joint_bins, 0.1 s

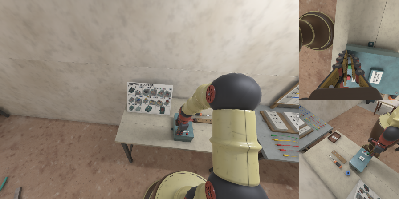R joints 8 6 41 108 0 26 -99, 457 -63 126, -1 0 -100, 100 2 -1, 8. Torso joints 262. Base. Camera 55 186 972, 66 -4 -75, -6 -100 0

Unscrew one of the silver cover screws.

128 128 128 128 128 128 128 44 128 128 128 128
